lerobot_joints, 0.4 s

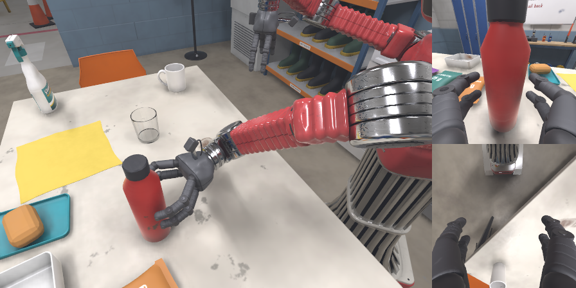R joints 111 7 -69 70 96 -115 -23, 544 2 196, 0 0 -100, 0 100 0, 126, tips 18 -74 147, 18 74 147, -18 74 147, -18 -74 147. L joints -42 139 20 101 -144 84 41, 638 566 104, 49 85 -16, 87 -50 0, 85, tips 19 51 146, 18 -50 147, -18 -50 147, -18 50 146. Torso joints 314. Camera 402 799 532, 27 -70 -67, -94 -35 -1
{"right_j1.pos": 111.5, "right_j2.pos": 7.1, "right_j3.pos": -69.1, "right_j4.pos": 70.4, "right_j5.pos": 95.7, "right_j6.pos": -115.3, "right_j7.pos": -23.0, "right_grip.pos": 100, "right_thumb_x.pos": 18.4, "right_thumb_y.pos": -73.9, "right_thumb_z.pos": 146.7, "right_index_x.pos": 18.4, "right_index_y.pos": 73.7, "right_index_z.pos": 146.7, "right_middle_x.pos": -18.4, "right_middle_y.pos": 73.7, "right_middle_z.pos": 146.7, "right_ring_x.pos": -18.4, "right_ring_y.pos": -73.7, "right_ring_z.pos": 146.7, "left_j1.pos": -42.3, "left_j2.pos": 138.7, "left_j3.pos": 19.9, "left_j4.pos": 100.9, "left_j5.pos": -144.4, "left_j6.pos": 83.9, "left_j7.pos": 41.3, "left_grip.pos": 67, "left_thumb_x.pos": 18.7, "left_thumb_y.pos": 50.7, "left_thumb_z.pos": 146.2, "left_index_x.pos": 18.4, "left_index_y.pos": -50.2, "left_index_z.pos": 146.6, "left_middle_x.pos": -18.4, "left_middle_y.pos": -50.2, "left_middle_z.pos": 146.5, "left_ring_x.pos": -18.4, "left_ring_y.pos": 50.2, "left_ring_z.pos": 146.4, "t1.pos": 313.9}

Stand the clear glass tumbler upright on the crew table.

{"right_j1.pos": 111.6, "right_j2.pos": 7.1, "right_j3.pos": -69.1, "right_j4.pos": 70.3, "right_j5.pos": 95.8, "right_j6.pos": -115.4, "right_j7.pos": -23.1, "right_grip.pos": 100, "right_thumb_x.pos": 18.4, "right_thumb_y.pos": -73.8, "right_thumb_z.pos": 146.7, "right_index_x.pos": 18.4, "right_index_y.pos": 73.6, "right_index_z.pos": 146.7, "right_middle_x.pos": -18.4, "right_middle_y.pos": 73.6, "right_middle_z.pos": 146.7, "right_ring_x.pos": -18.4, "right_ring_y.pos": -73.6, "right_ring_z.pos": 146.7, "left_j1.pos": -40.6, "left_j2.pos": 137.8, "left_j3.pos": 25.5, "left_j4.pos": 109.7, "left_j5.pos": -142.9, "left_j6.pos": 93.6, "left_j7.pos": 40.3, "left_grip.pos": 69, "left_thumb_x.pos": 18.7, "left_thumb_y.pos": 51.8, "left_thumb_z.pos": 146.2, "left_index_x.pos": 18.4, "left_index_y.pos": -51.6, "left_index_z.pos": 146.6, "left_middle_x.pos": -18.4, "left_middle_y.pos": -51.7, "left_middle_z.pos": 146.5, "left_ring_x.pos": -18.4, "left_ring_y.pos": 51.6, "left_ring_z.pos": 146.3, "t1.pos": 313.0}
